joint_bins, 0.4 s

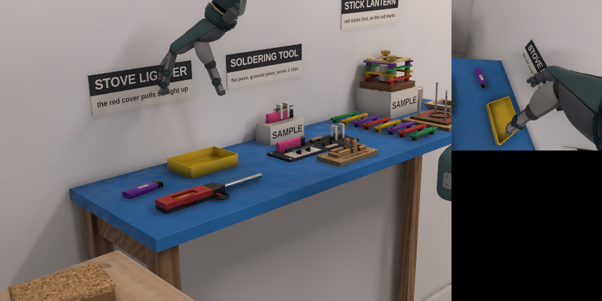R joints -35 24 91 28 0, 566 368 171, 0 0 -100, 82 57 0, 96, tips 15 -12 123, 21 106 124, 4 106 125. Torso joints 569. Base. Camera -372 1037 391, 75 -60 -29, -63 -77 -4

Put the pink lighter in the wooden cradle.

129 129 126 129 127 255 128 128 128 128 128 128 128 128 128 128 80 132 93
